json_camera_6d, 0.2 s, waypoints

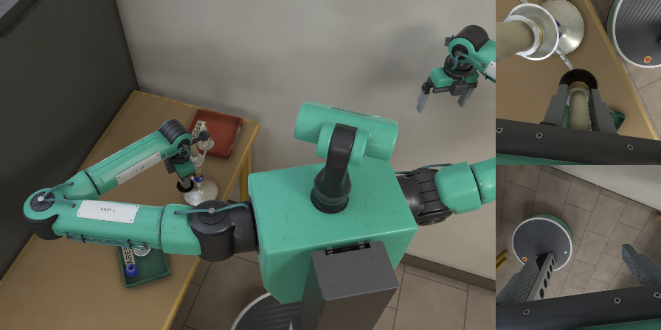R 531 -167 1326, 1 59 81, 98 -15 9, 110. L -194 45 1472, 1 59 81, 47 71 -53, 28. Base. Camera 2207, -1 -59 -81
{"right": {"position": [0.531, -0.167, 1.326], "rotation": [-0.174, -0.792, 0.585, 0.985, -0.146, 0.095], "gripper": 0.110}, "left": {"position": [-0.194, 0.045, 1.472], "rotation": [0.882, -0.385, 0.272, 0.472, 0.708, -0.526], "gripper": 0.028}, "base": [0.000, 0.000, 0.000]}

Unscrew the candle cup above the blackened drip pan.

{"right": {"position": [0.531, -0.167, 1.325], "rotation": [-0.174, -0.793, 0.584, 0.985, -0.146, 0.095], "gripper": 0.110}, "left": {"position": [-0.193, 0.045, 1.472], "rotation": [0.550, -0.682, 0.483, 0.835, 0.439, -0.331], "gripper": 0.000}, "base": [0.000, 0.000, -0.001]}
